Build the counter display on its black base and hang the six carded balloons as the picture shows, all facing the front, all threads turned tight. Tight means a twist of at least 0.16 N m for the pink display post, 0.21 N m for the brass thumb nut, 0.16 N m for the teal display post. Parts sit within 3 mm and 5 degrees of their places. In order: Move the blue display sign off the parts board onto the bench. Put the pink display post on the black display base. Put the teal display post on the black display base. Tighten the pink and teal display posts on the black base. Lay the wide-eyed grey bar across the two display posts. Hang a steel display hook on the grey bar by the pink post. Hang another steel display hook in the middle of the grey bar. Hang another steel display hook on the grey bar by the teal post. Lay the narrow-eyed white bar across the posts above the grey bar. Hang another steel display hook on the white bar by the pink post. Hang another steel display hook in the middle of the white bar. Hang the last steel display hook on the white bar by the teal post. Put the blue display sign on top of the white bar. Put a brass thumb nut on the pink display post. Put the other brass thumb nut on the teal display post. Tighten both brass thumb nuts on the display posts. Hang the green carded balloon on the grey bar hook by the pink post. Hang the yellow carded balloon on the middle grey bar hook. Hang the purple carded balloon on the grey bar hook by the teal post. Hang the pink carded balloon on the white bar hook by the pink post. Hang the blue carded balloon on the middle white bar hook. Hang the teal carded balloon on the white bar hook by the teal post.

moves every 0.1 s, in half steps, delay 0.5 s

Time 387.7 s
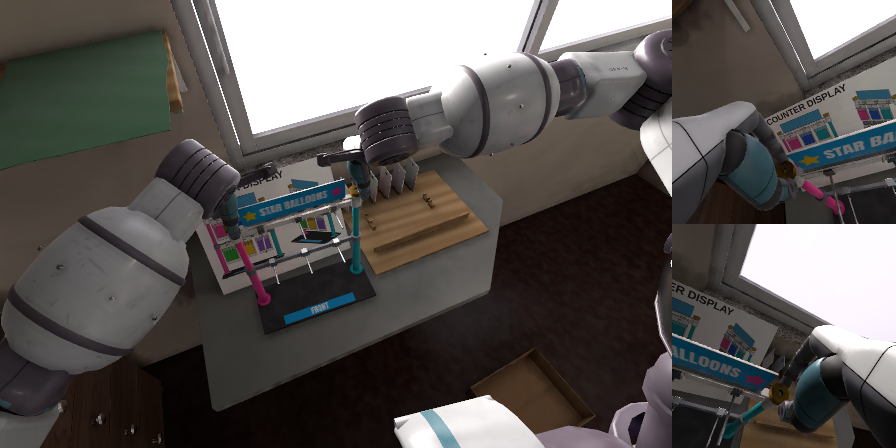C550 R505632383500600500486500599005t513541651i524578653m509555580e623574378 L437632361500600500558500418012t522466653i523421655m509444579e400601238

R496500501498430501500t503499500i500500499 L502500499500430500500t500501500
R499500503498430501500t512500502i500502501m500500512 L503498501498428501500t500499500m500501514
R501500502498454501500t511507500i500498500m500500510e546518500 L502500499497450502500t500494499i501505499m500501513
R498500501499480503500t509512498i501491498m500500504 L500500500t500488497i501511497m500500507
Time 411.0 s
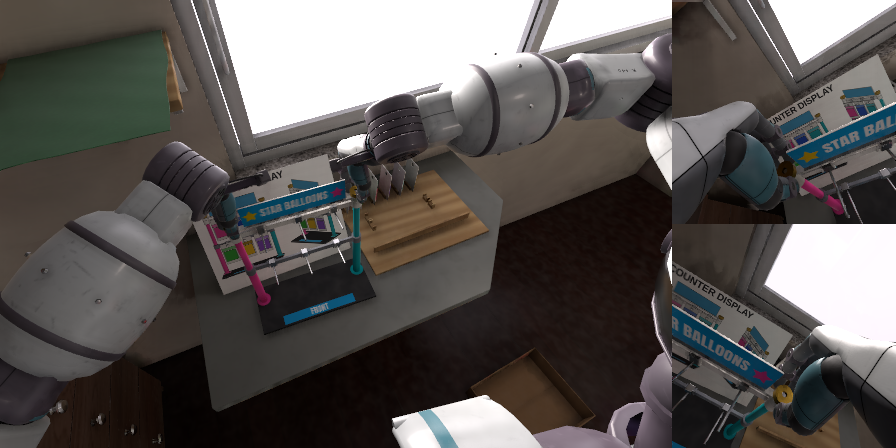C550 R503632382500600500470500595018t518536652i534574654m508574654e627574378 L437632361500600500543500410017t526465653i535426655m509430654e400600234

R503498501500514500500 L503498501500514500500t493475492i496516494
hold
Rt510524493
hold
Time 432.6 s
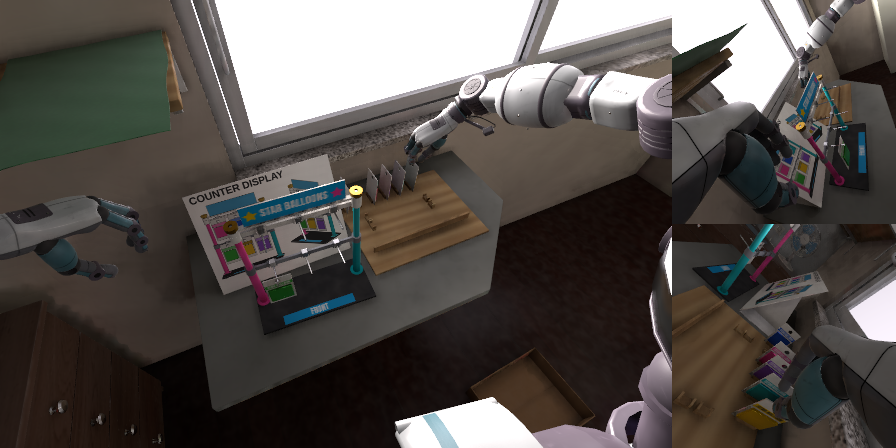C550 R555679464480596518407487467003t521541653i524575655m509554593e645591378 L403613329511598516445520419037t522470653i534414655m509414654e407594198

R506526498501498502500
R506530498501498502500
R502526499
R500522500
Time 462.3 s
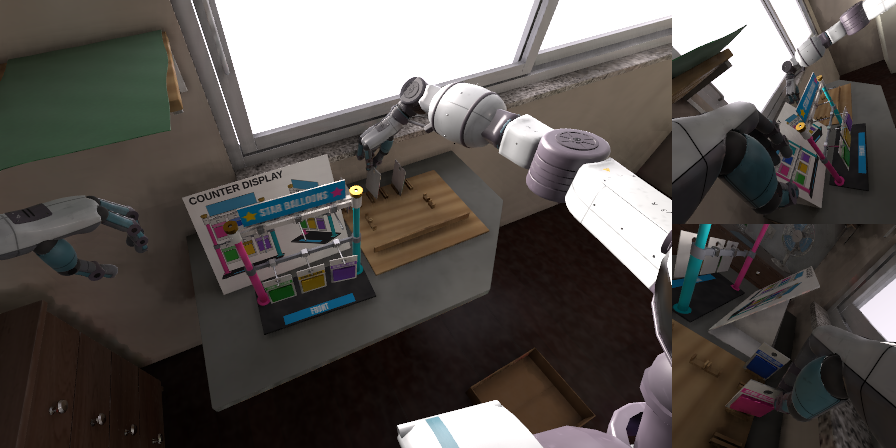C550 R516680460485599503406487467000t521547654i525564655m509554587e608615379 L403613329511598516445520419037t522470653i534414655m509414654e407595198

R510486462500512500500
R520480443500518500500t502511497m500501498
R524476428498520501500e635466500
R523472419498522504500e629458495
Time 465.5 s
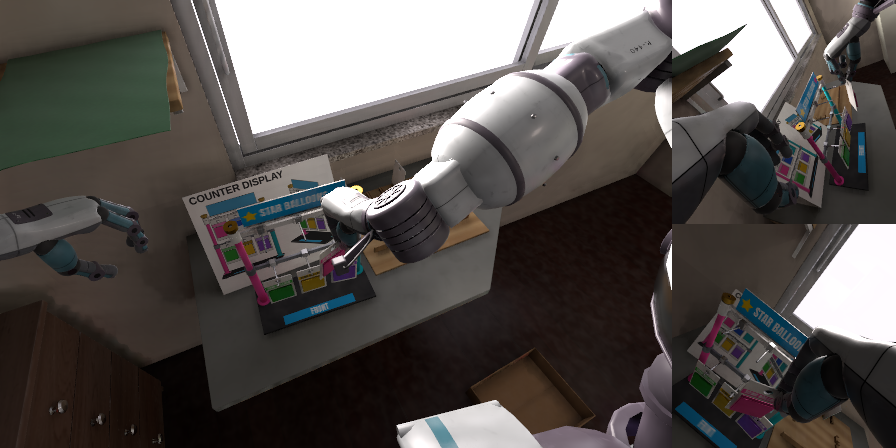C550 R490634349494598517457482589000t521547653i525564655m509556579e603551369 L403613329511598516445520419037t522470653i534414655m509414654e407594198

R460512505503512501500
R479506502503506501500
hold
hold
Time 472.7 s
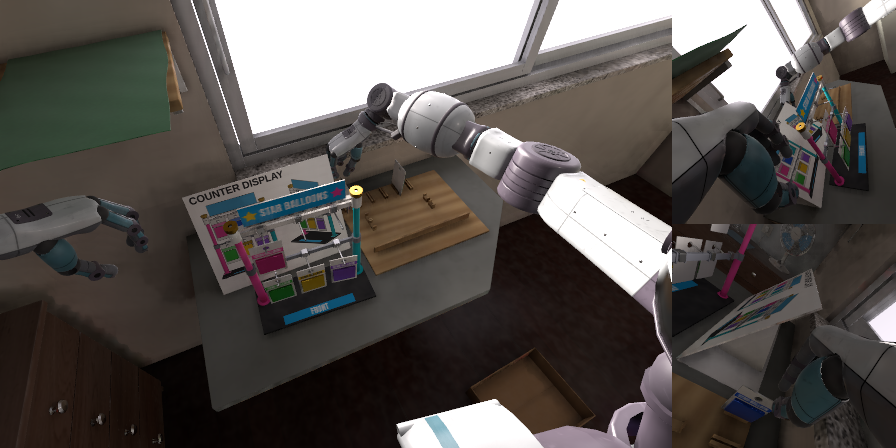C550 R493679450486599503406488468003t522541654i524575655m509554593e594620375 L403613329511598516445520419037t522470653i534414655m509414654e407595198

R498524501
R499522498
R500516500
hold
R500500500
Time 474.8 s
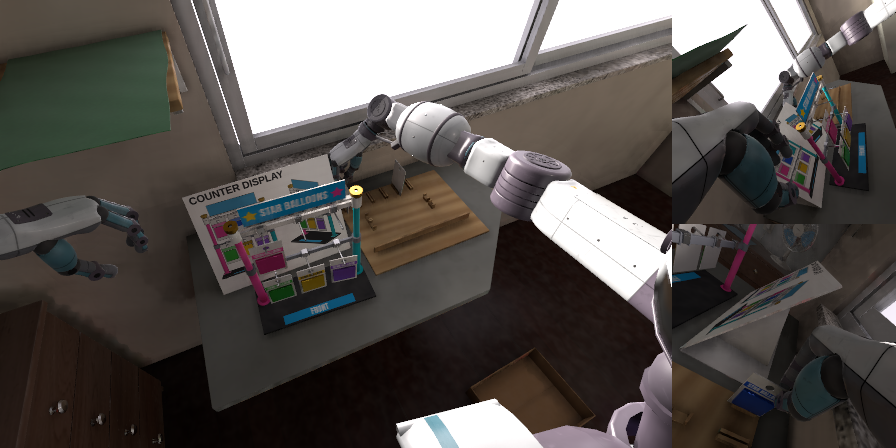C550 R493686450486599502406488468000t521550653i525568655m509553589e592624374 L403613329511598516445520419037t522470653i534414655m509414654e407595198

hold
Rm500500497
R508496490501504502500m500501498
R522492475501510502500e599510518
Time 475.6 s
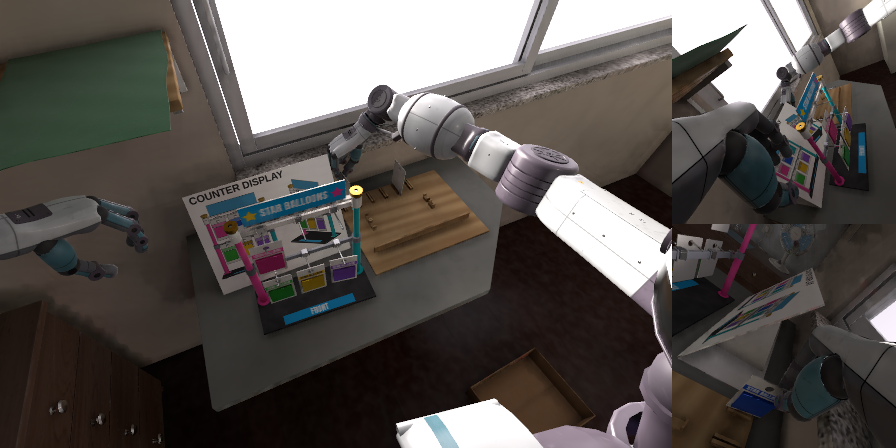C550 R493680450486599503406487468000t521550653i525567655m509554581e596622376 L403613329511598516445520419037t522470653i534414655m509414654e407595198

R556474414498534504500e647470493
R558470403498536504500e641456487
R556468397498538504500e623450482
R549464397498538504500e605450480
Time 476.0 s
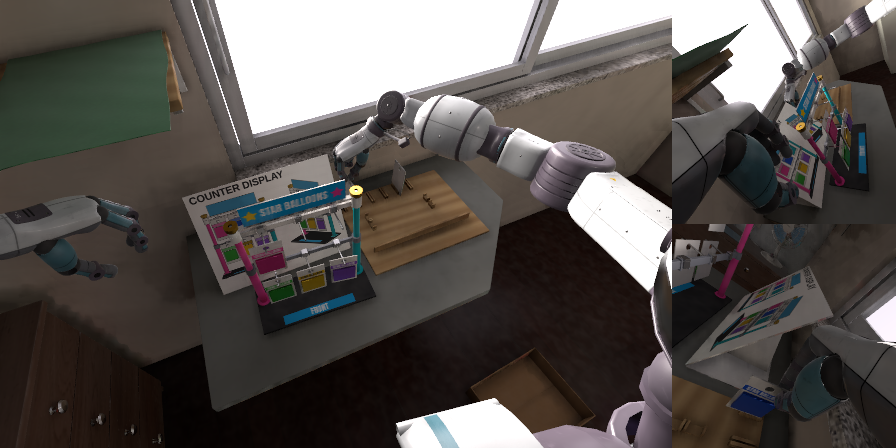C550 R501678442486599505403487481000t521550653i525567655m509555579e625624378 L403613330511598516445520419037t522470653i534414655m509414654e407595198

R540462395499538506500e585458479
R532464394498538504500
R524462392497538502500
R517458392497538502500
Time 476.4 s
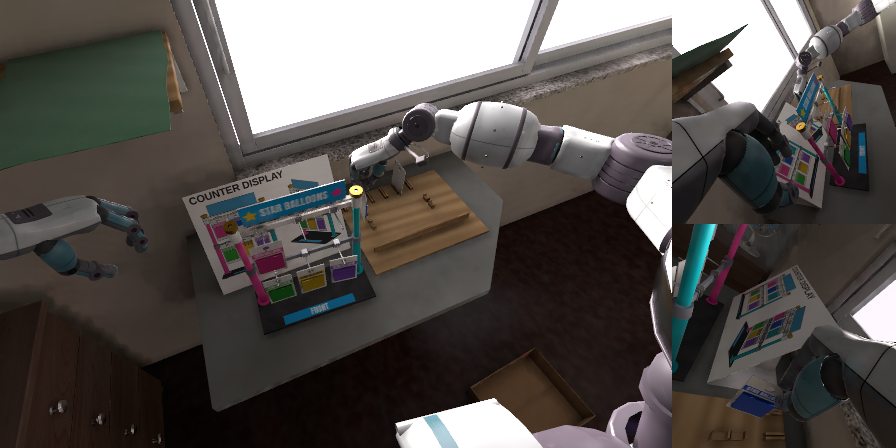C550 R512672424486599509401486505000t521550653i525567655m509555579e653615376 L403613329511598516445520419037t522470653i534414655m509414654e407595198

R508456393499538503500
R499454395501538502500e477498508
R487456395500538500500e449490520
R475452399500540500500e416486530
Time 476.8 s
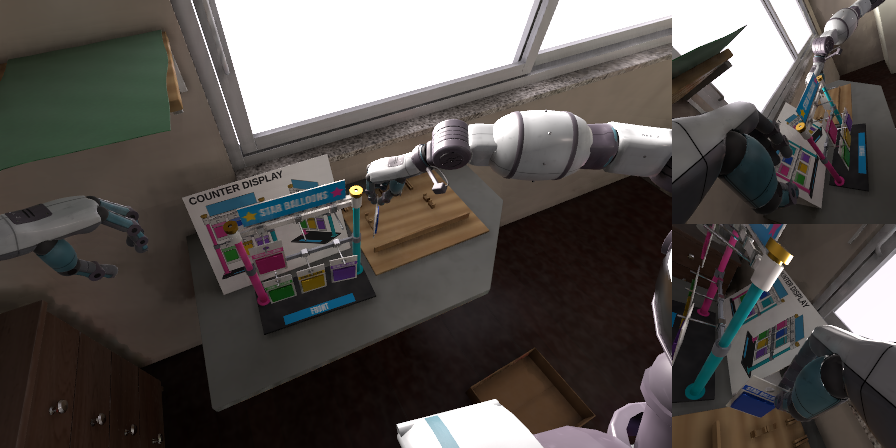C550 R520665403486598512407483532000t521550653i525567655m509555579e667610372 L403613329511598516445520419037t522470653i534414655m509414654e407595198

R463454399500540500500e386484536
R451454405500540500500e356478537
R437456414502540499500e328472531
R425460428502540499500e310472519
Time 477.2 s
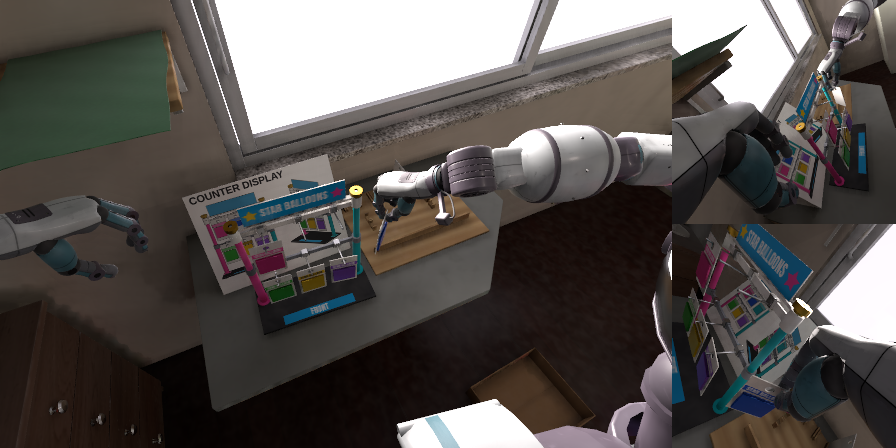C550 R522656381487598516419480556000t521550653i525567655m509555579e665610373 L403613329511598516445520419037t522470653i534414655m509414654e407594198

R412464441501540497500e307442507
R402474462501540497500e316402492
R395480484502540496500e329372475
R405488502503536498500e362386468
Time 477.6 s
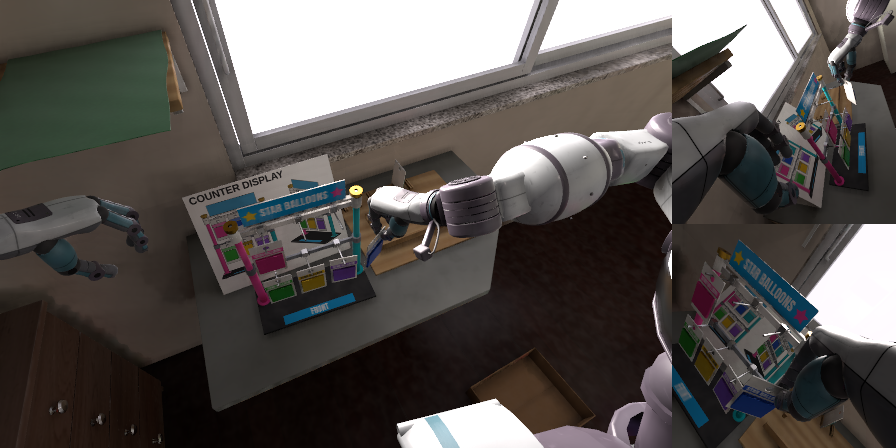C550 R515646361489598519438479576000t521550653i525567655m509555579e639607380 L403613329511598516444520419037t522470653i534414655m509414654e407595198

R424496513502528499500e401418468
R454500517501518502500e442440474
R477500513501510502500e470458484
R492500506e487476492
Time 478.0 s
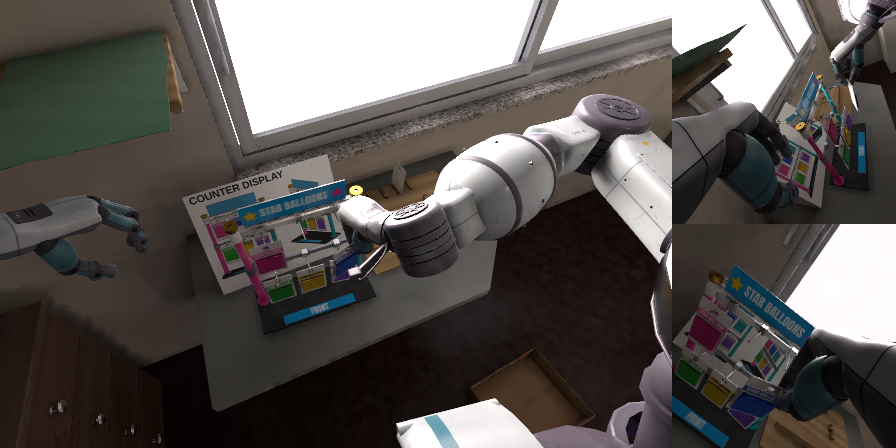C550 R497640352495598521462478590000t521550653i525567655m509555579e604590379 L403613330511598516444520419037t522470653i534414655m509414654e407594198

hold
hold
hold
hold
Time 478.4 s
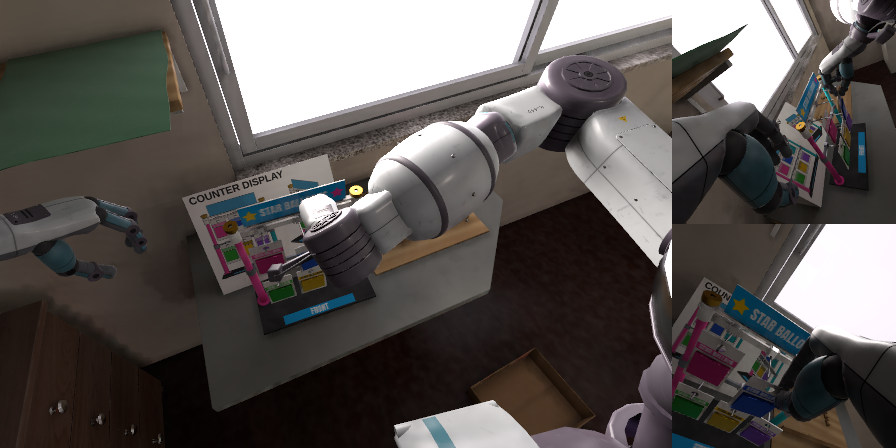C550 R483639354499597523479477595000t521550653i525567655m509555579e589577374 L403613329511598516445520419037t522470653i534414655m509414654e407594198

R497502507501504502500e495492496
R496502512502508503500e493478493
R494502516e494474492
R492500520e497474492
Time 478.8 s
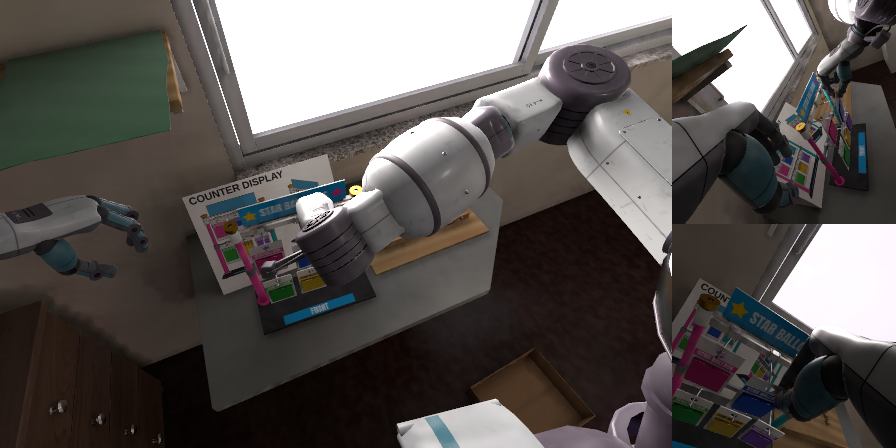C550 R483639354499597523479477595000t521550653i525567655m509555579e588576373 L403613329511598516445520419037t522470653i534414655m509414654e407594198

R492506520e501488497
R493502519
R496508512
R497506507t501506498i501495498
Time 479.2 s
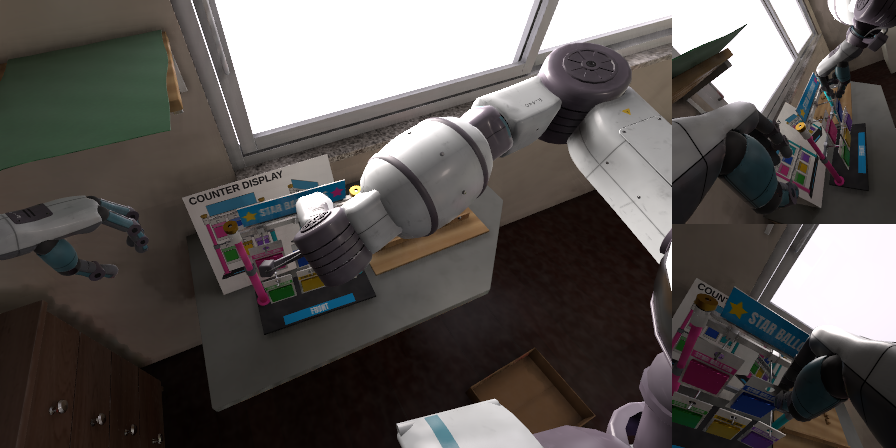C550 R482640356498597524483476596000t521550653i525567655m509555579e587572372 L403613329511598516445520419037t522470653i534414655m509414654e407595198

R498504504t500502499i500498499
Rt500499500i500501500
hold
Rt500499500i500501500
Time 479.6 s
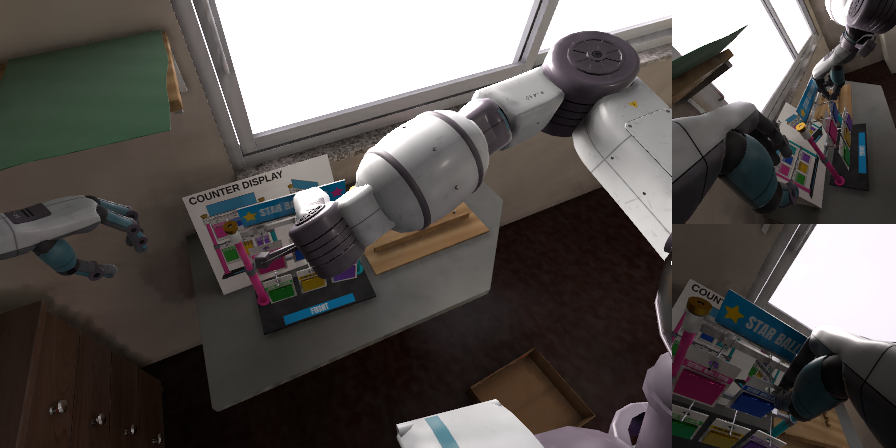C550 R481641359499597524483476596000t521550653i525567655m509555579e588571372 L403613329511598516445520419037t522470653i534414655m509414654e407594198

Rt500499500i500501500
Rt500497500i499503500
Rt500494500i499505500m500500502
Rm500496505
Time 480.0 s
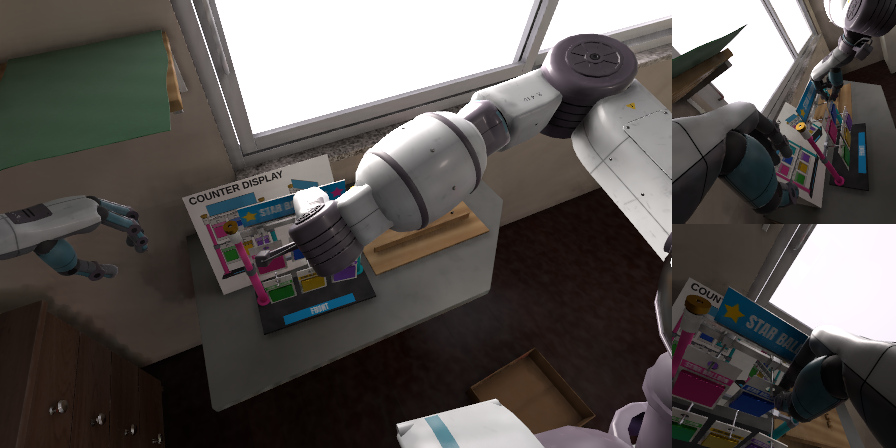C550 R480641360498597524483476596000t521549653i525568655m509555579e588571372 L403613329511598516445520419037t522470653i534414655m509414654e407594198

Rm500499509
R500498500m500500505
R502492499m500500504
R501482497m500500503
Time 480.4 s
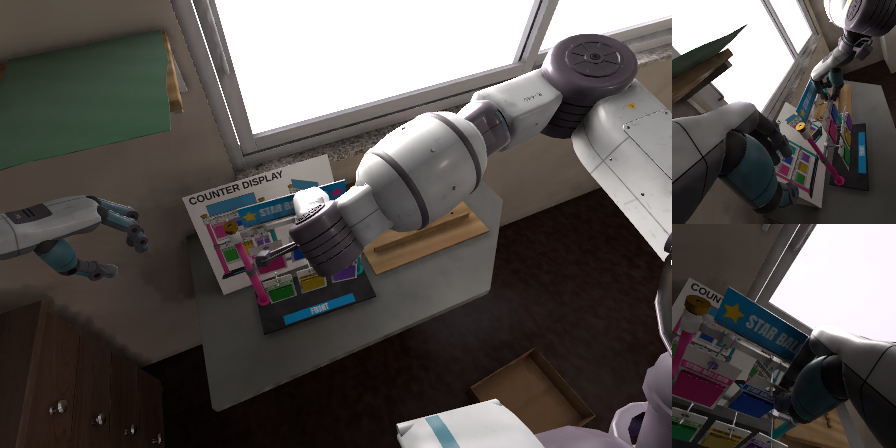C550 R480641360498597524483476596000t521547653i524570655m509555579e588571372 L403613329511598516445520419037t522470653i534414655m509414654e407594198

R501474497
R502468496m500500503
R510468483m500500503e508480497
R524470472500498500500e515474497
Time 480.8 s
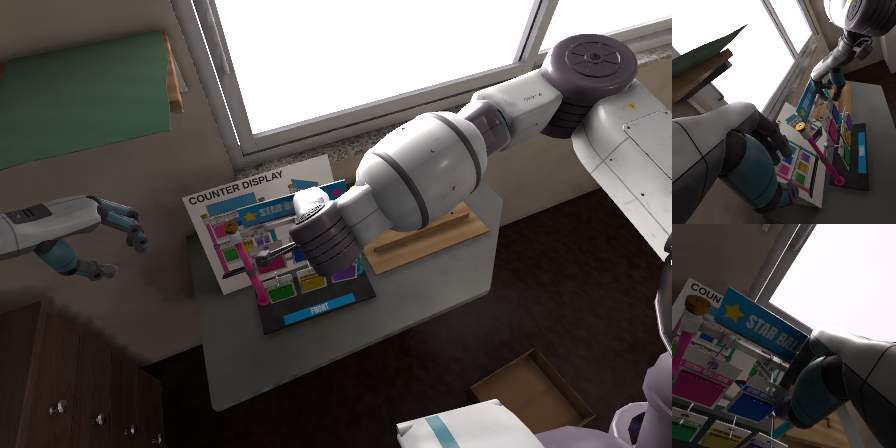C550 R480641360498597524483476596002t521542653i524574655m509554587e588571372 L403613329511598516445520419037t522470653i534414655m509414654e407594198

R557478481499488498500m499501502e560478510
R590482502499478498500e611484522
R613492525498470497500e653496527
R616500543498466497500e677506523
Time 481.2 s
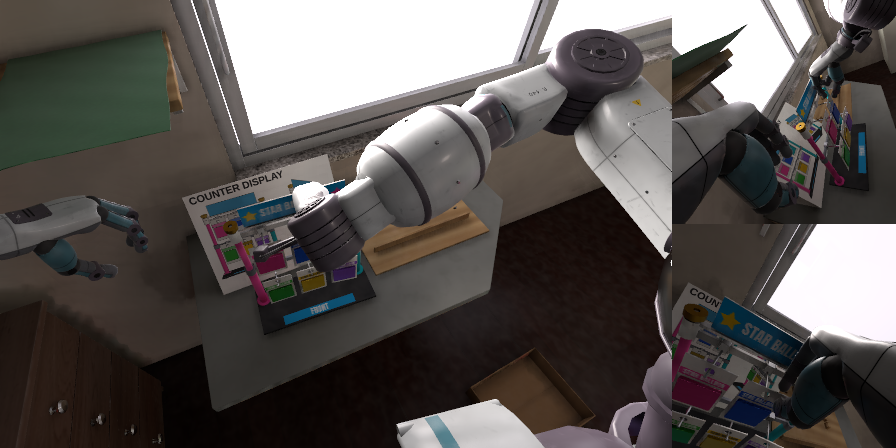C550 R481636359498597524483476596001t521542653i524574655m509553590e589568371 L403613329511598516445520419037t522470653i534414655m509414654e407594198

R606512557498462497500e688520513
R594518567498460497500e689530501
R581524578498460497500e678538488
R573528586498460497500e667542479
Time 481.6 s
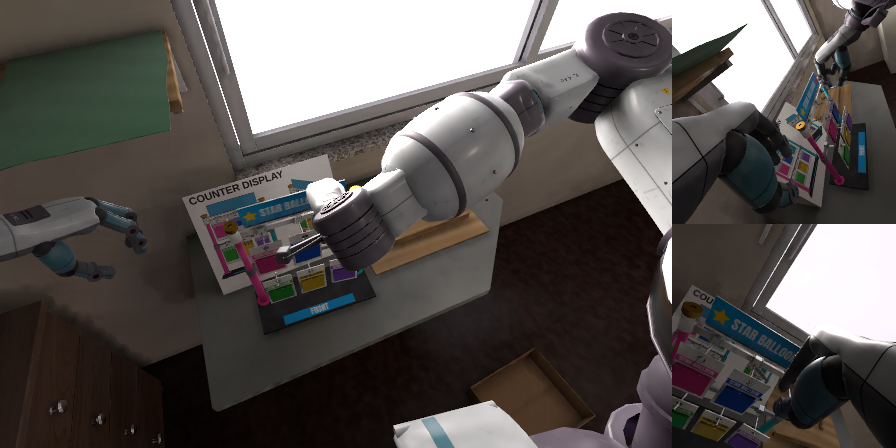C550 R494631357497597524473476593002t521542653i524574655m508554593e608565375 L403613329511598517445520419037t522470653i534414655m509414654e407595198

R564532592498460497500e644546473
R556536597499458498500e621540469
R546540604499458498500
R541542607499460498500
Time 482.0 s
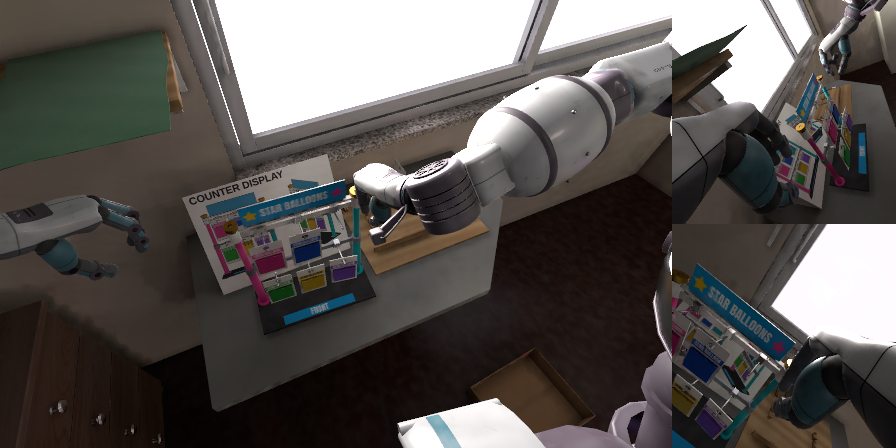C550 R515633369493597522448477583002t521542653i524574655m508554593e645570375 L403613329511598517445520419037t522470653i534414655m509414654e407594198

R534548607499460498500e546520483 Le500502500
R529548608501460497500e523508492
R524542600502464499500e503494498 Le500500500
R518540591502468499500e491496504 Le500502500
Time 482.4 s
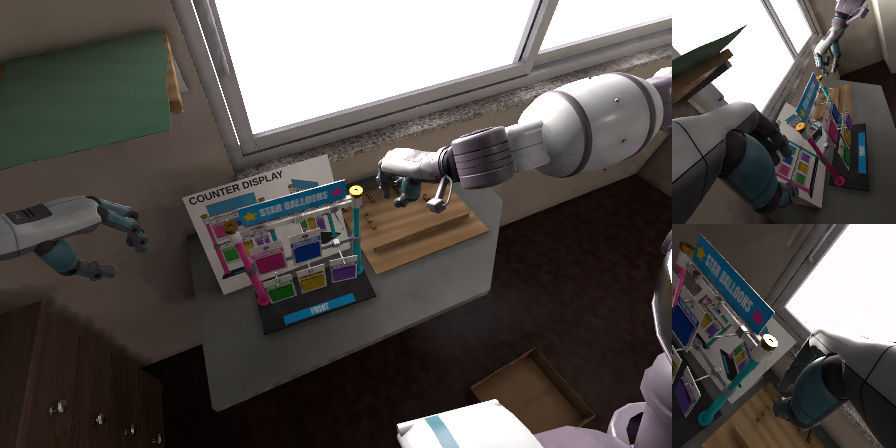C550 R527640387490598519426480564002t521542653i524574655m508554593e669577369 L403613329511598517445520419037t522470653i534414655m509414654e407594198

R515538586502470499500e488520511
R514536585502470499500e484550516
R514538582502472499500
R513540590502470499500
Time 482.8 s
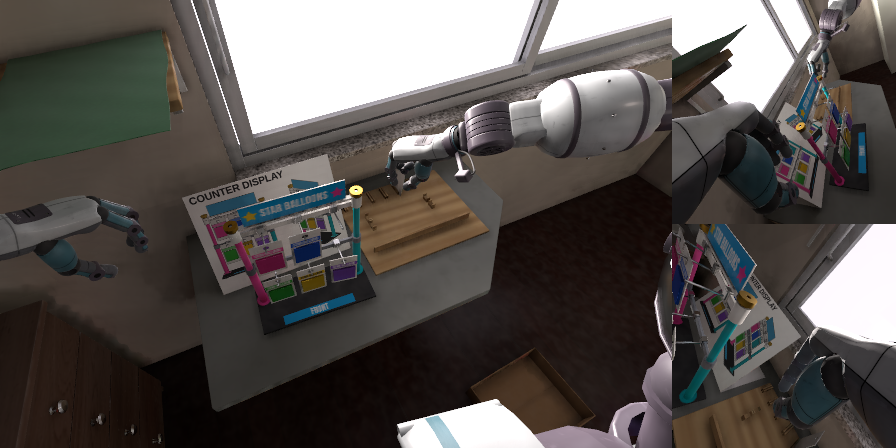C550 R533649408488598516411482541002t521542653i524574655m508554593e675579367 L403613329511598516445520419037t522470653i534414655m509414654e407594198

R513552598502464496500
R509554607503462498500e431594527
R508554608503462498500e410578527
R507550599503464498500e397562526
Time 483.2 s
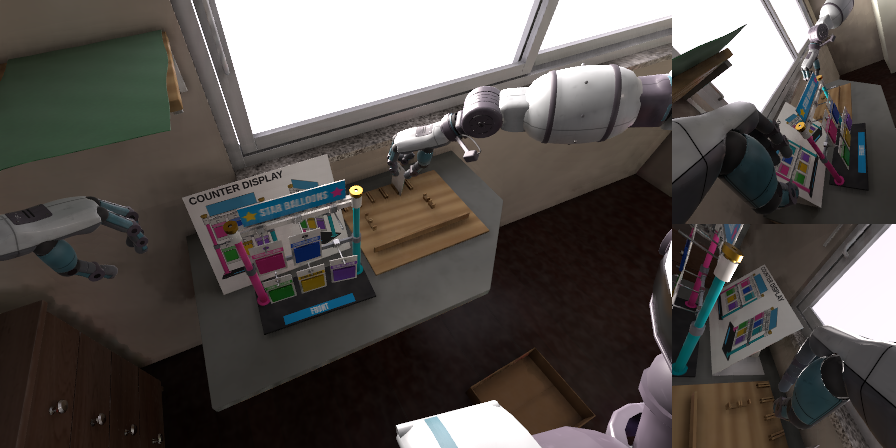C550 R536656423486598514404483523002t521542653i524574655m508554593e672583369 L403613329511598516444520419037t522470653i534414655m509414654e407595198

R505544586505468497500e389548524
R504540577505472497500e381536520
R503534568505474497500e374522513
R502530557505480497500
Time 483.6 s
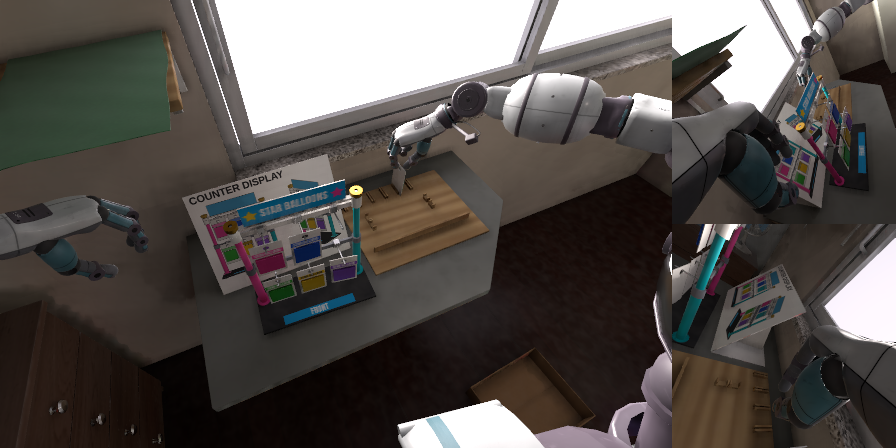C550 R538666446484598511401484496002t521542653i524574655m508554593e658606375 L403613329511598516444520419037t522470653i534414655m509414654e407595198

R500518536505488497500
R500508517502494496500
R502500506
R501498502
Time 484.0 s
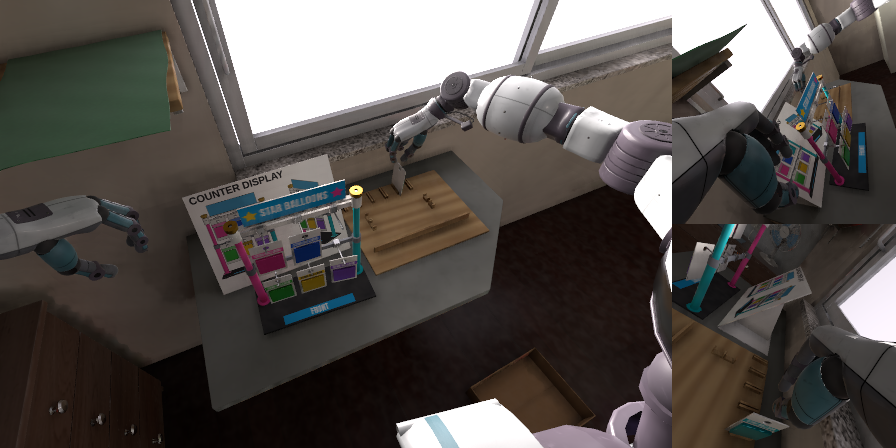C550 R539675463482598509405484474002t521542653i524574655m508554593e634615379 L403613329511598516444520419037t522470653i534414655m509414654e407595198

hold
hold
hold
hold
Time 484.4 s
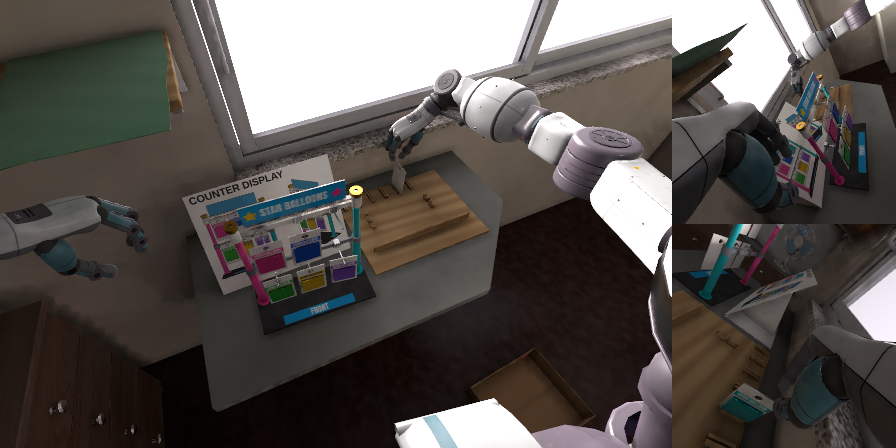C550 R539679470481598508407485465002t521542653i524574655m508554593e621616380 L403613330511598516445520419037t522470653i534414655m509414654e407595198

R500514500
R500526500502502499500
R499532498
R500524500
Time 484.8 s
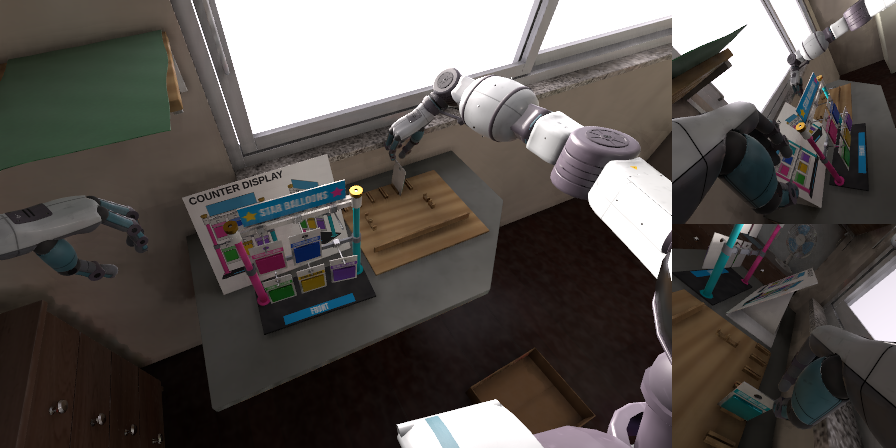C550 R539679470482598509407486465002t521542653i524574655m508554593e621616380 L403613329511598516445520419037t522470653i534414655m509414654e407595198

R500522500
R500520500
R500514500
hold
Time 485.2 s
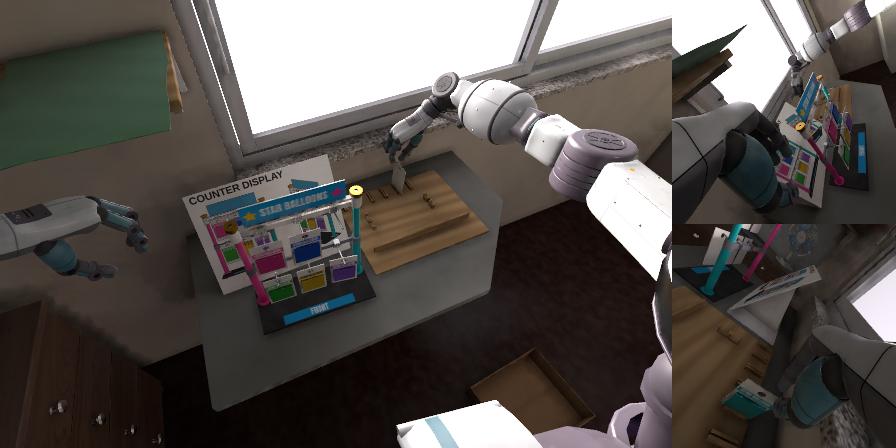C550 R539683470483598509407487466002t521542653i524574655m508554593e621618379 L403613329511598516445520419037t522470653i534414655m509414654e407595198

hold
Rt500501500i500499500
Rt501504500i501496500
hold
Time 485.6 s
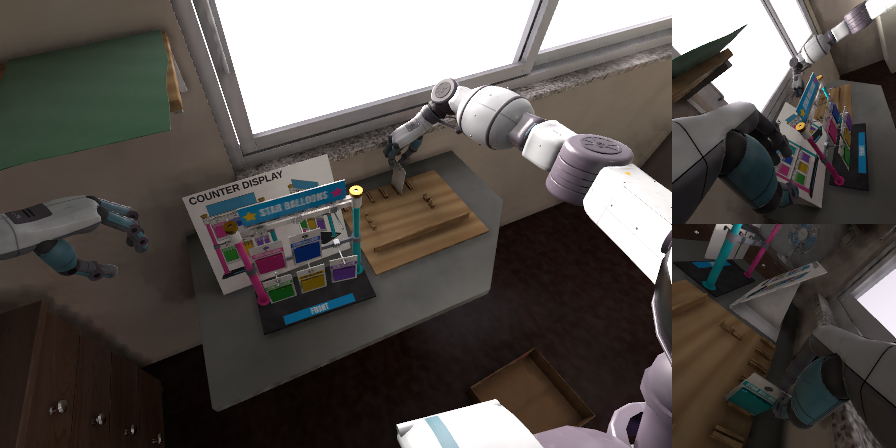C550 R540687470483598509407487466002t521542653i524574655m508554593e620620379 L403613329511598516445520419037t522470653i534414655m509414654e407595198

Rt500504500i500495500
Rt500504500i500495500
Ri500495500
R500496500t500504500
R500486500t500501499
R500474500t501504498i501495498m500500498
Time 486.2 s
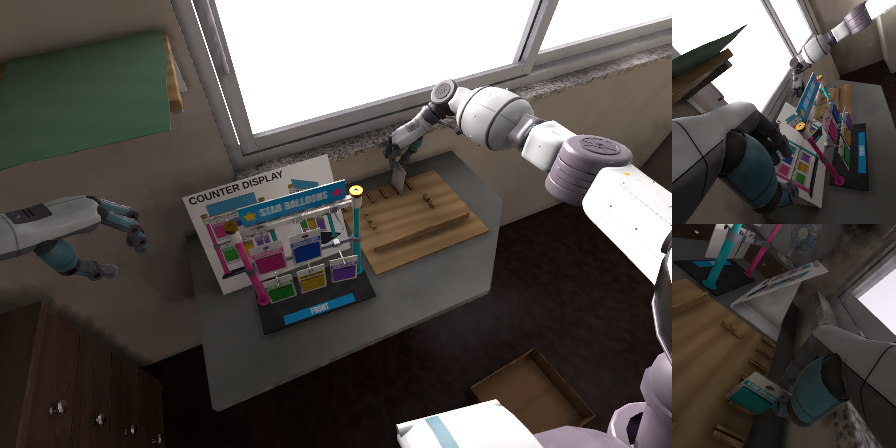C550 R540687470483598510407487466000t521545653i525571655m508554593e620620379 L403613329511598516445520419037t522470653i534414655m509414654e407595198

R500466500t501507497i502491496m501499496
R500468500
R500480500i501493498m500500496
Rm500500496
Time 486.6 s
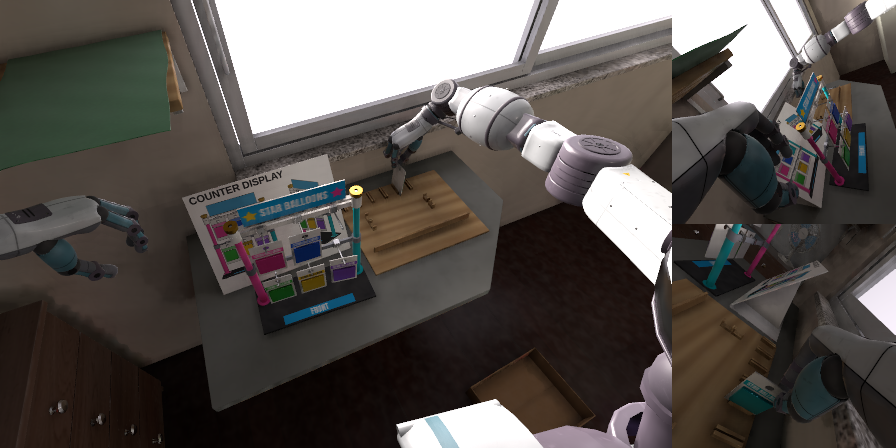C550 R540686470483598510407487466000t521548653i525567656m508554593e620620379 L403613329511598516445520419037t522470653i534414655m509414654e407595198

R500500500m500500496
Rm500500496
R501498497500502500500e511492502
R498492482500508500500t501507498m500500496e552488501
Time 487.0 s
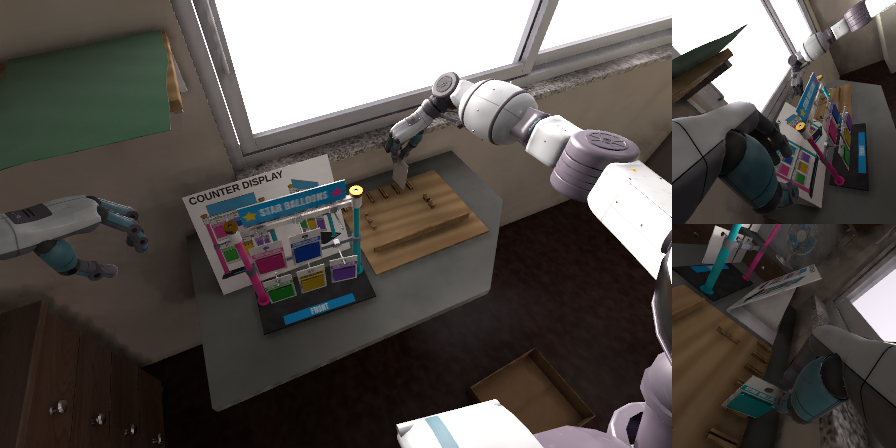C550 R540681470483598510407487466000t522548652i525566654m509553589e622618379 L403613329511598516445520419037t522470653i534414655m509414654e407595198

R494484463498516501500
R492478442498524501500
R492472431498528504500m500501498
R491468419498530504500e617464484
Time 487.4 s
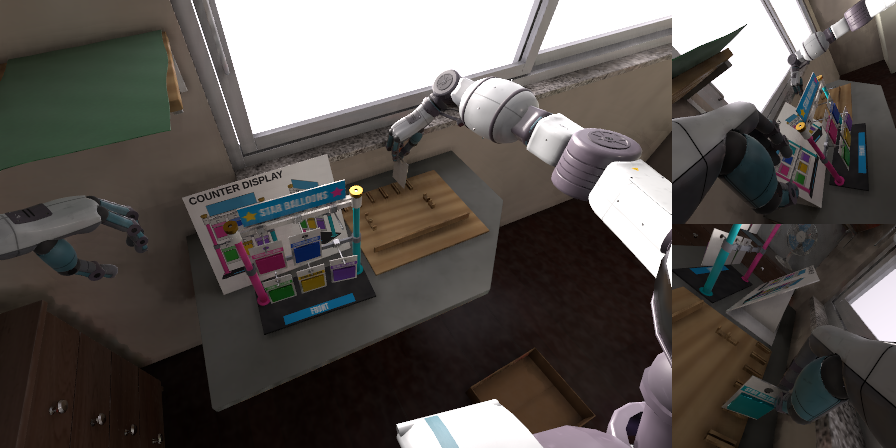C550 R539680470483598510407487466000t521548652i525566655m509554584e623617380 L403613329511598516445520419037t522470653i534414655m509414654e407595198

R491466407498534504500e611448478
R488462397498538504500m500501499e601432475
R489460394497538507500e583416476
R490466396497536507500
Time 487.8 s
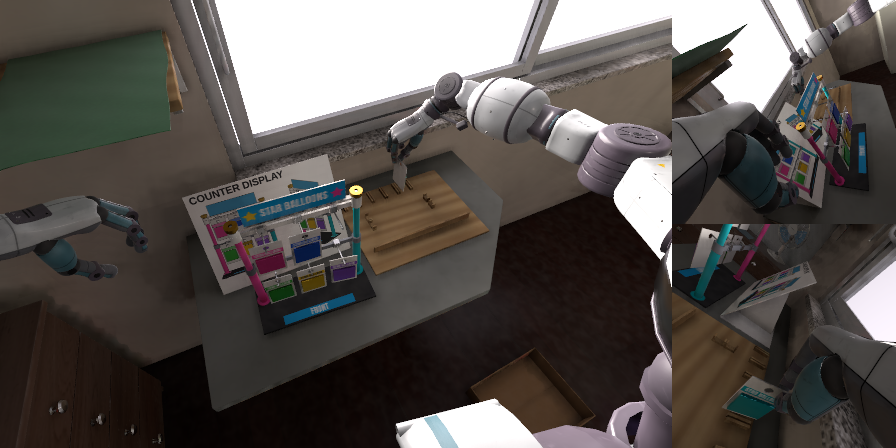C550 R538676462485598511403487479000t521548652i525566655m509554581e644613378 L403613329511598516445520419037t522470653i534414655m509414654e407595198

R492468409497532507500
R491474419498526504500
R491478426497524502500e513436487
R490478425497526502500e523480487 Le500504500
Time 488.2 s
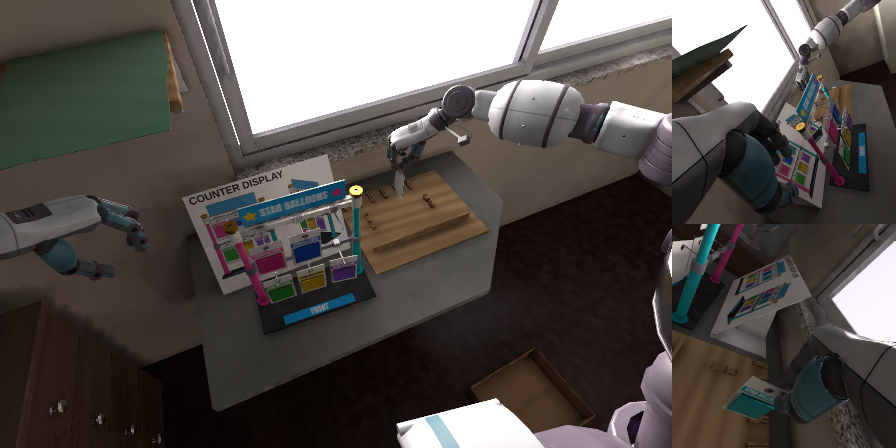C550 R536669443486598514401486504000t521548652i525566655m509555579e664599374 L403613329511598516445520419037t522470653i534414655m509414654e407594198

R491476422497528502500e532528490 Le500500500
R490472420499530503500e527542494
R486470411499534503500e513528498
R480466402499538503500e492518506
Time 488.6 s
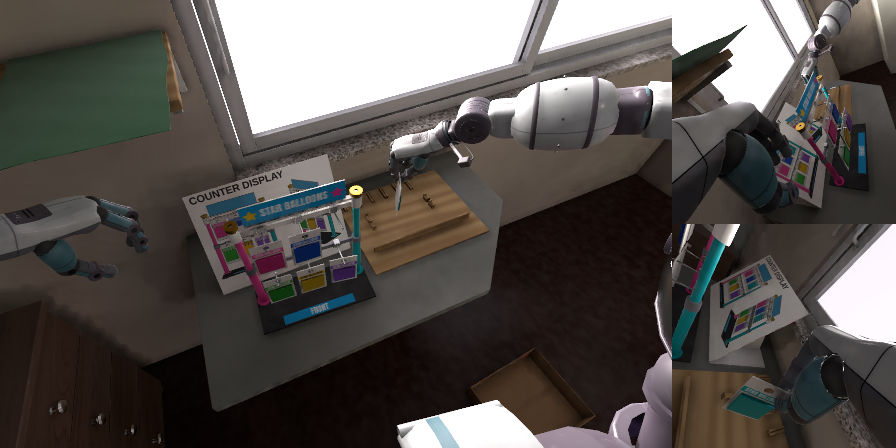C550 R535664425486598516405483525000t521548652i525566655m509555579e670582370 L403613329511598516445520419037t522470653i534414655m509414654e407595198

R473462400501540504500e475504512
R472470401499540503500
R466468407501540502500
R462470412501542502500
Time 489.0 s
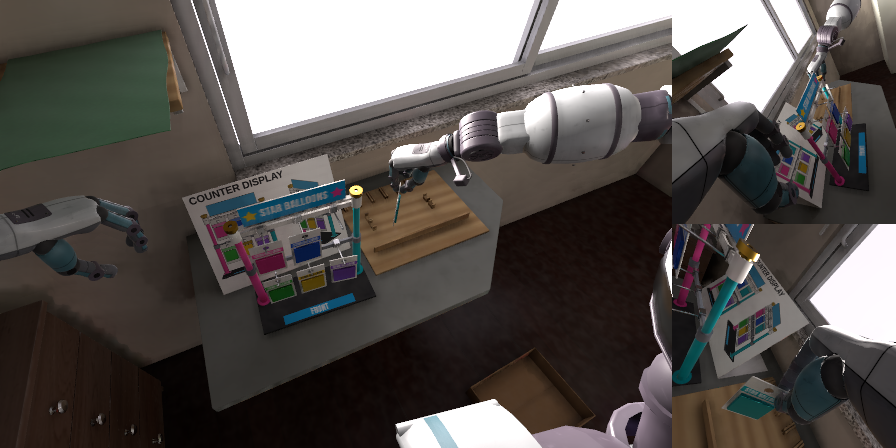C550 R533659409488598517412481544000t521548652i525566655m509555579e675588369 L403613329511598516445520419037t522470653i534414655m509414654e407595198

R457470418501542502500e384480535
R453472423500540500500e366470530
R446472430502540499500e353452525
R440472439502540499500e338450513
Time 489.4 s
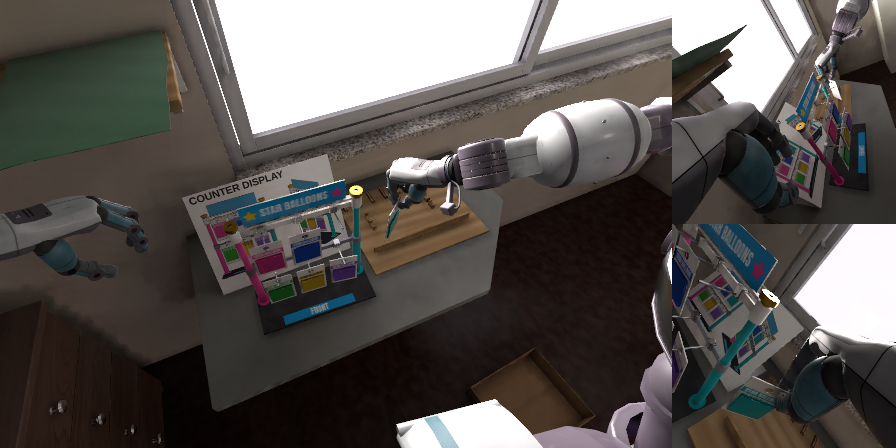C550 R528651388490597520429479567000t521548652i525566655m509555579e667588372 L403613329511598516445520419037t522470653i534414655m509414654e407594198

R432476449502540499500e335466505
R430474460502538499500e345468496
R439484471501532497500e370462489
R454486483502522496500e404444480
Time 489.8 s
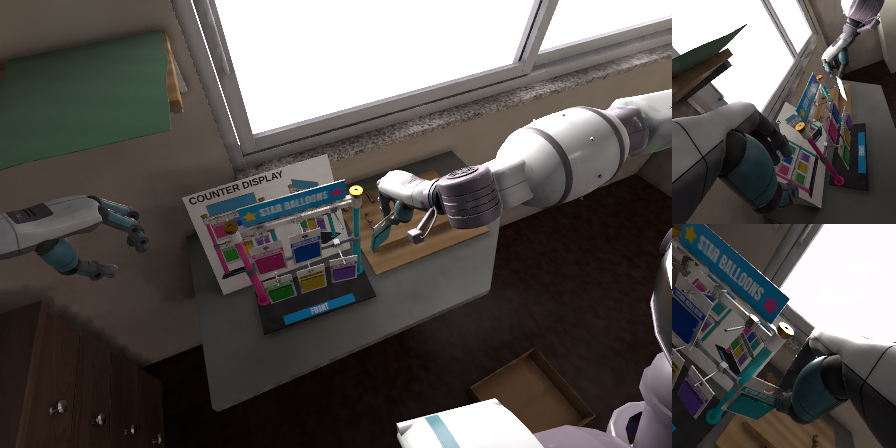C550 R520645372493597523451476584000t521548652i525566655m509555579e643583378 L403613329511598516444520419037t522470653i534414655m509414654e407595198

R473492492502512499500e441450480
R488496496502506499500e473468489
Re488482493
hold
